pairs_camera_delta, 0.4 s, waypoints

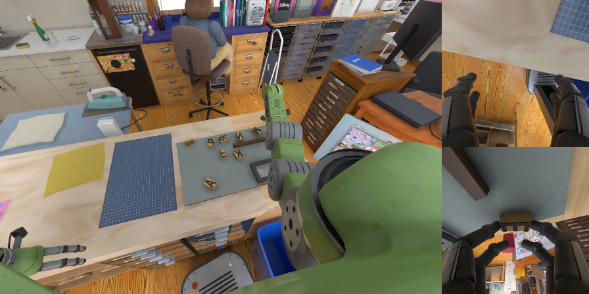R 345 -93 916, 45 58 67, 8 -78 62, 45, tips 18 -30 146, 18 31 146, -18 18 144, -18 -19 143. L -499 360 493, 0 62 78, 90 -34 27, 126, tips 18 74 147, 18 -74 147, -18 -74 147, -18 74 147. Base. Head -26 51. Camera 700, 0 -62 -78

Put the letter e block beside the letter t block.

R: position x=+0 y=-17 z=-38 rotation rx=+0.1 ry=-0.3 rz=+0.0 grip=-15 thumb thumb_x=+0 thumb_y=+12 thumb_z=-2 index index_x=+0 index_y=-15 index_z=-3 middle middle_x=+0 middle_y=-3 middle_z=+0 ring ring_x=+0 ring_y=+3 ring_z=+0 | L: position x=+0 y=+0 z=+0 rotation rx=+0.1 ry=+0.0 rz=+0.0 | base forward=+0 left=+0 turn_left=+0.0 | head pan=+0.8 tilt=-0.1
